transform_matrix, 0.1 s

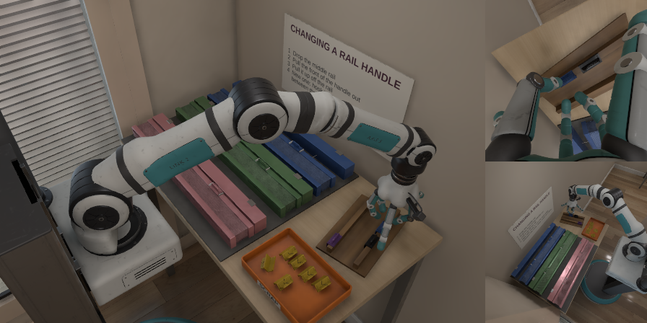R 694 -257 32, -2 5 -100, -23 97 5, 32, tips 0 -24 146, 113 -37 129, 14 19 147, -14 19 147, -113 -37 129. Base. Camera -37 -654 942, 41 60 -68, 81 -58 -3
matrix: -0.973 -0.230 -0.018 0.694 -0.230 0.972 0.050 -0.257 0.007 0.053 -0.999 0.032; gripper: 0.032; thumb: 0.000 -0.024 0.146; index: 0.113 -0.037 0.129; middle: 0.014 0.019 0.147; ring: -0.014 0.019 0.147; little: -0.113 -0.037 0.129
base: 0.000 0.000 0.000

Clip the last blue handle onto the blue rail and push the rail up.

matrix: -0.971 -0.238 -0.021 0.695 -0.239 0.970 0.050 -0.256 0.008 0.053 -0.999 0.006; gripper: 0.023; thumb: 0.000 -0.020 0.146; middle: 0.011 0.015 0.147; ring: -0.011 0.016 0.147; little: -0.112 -0.037 0.129
